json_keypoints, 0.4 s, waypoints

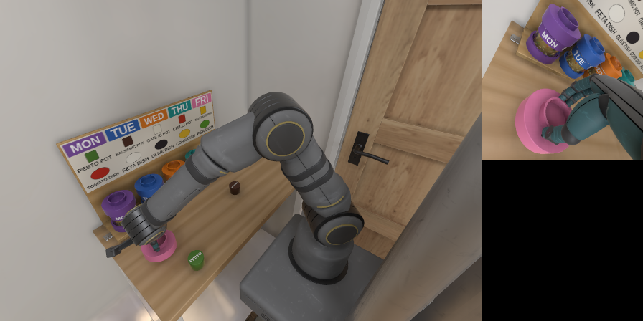R 424 243 956, 1 1 -100, 87 -50 0, 42, tips 13 12 104, 18 66 105, 4 67 105. Base. Camera 2 372 1486, 53 -62 -58, -77 -64 -2
{"arm": {"points": [423.6, 242.2, 1076.2, 397.6, 258.3, 956.1, 451.2, 227.6, 956.2], "thumb": [13.3, 12.5, 104.3], "index": [18.0, 66.5, 105.1], "middle": [3.5, 67.2, 105.2]}, "base": [0.0, 0.0, 0.000]}

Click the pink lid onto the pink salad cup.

{"arm": {"points": [458.6, 140.7, 1113.9, 438.9, 152.8, 993.8, 479.6, 129.4, 993.9], "thumb": [15.0, 38.9, 97.5], "index": [17.5, 48.9, 102.1], "middle": [3.9, 56.8, 102.7]}, "base": [-0.1, -0.1, 0.000]}
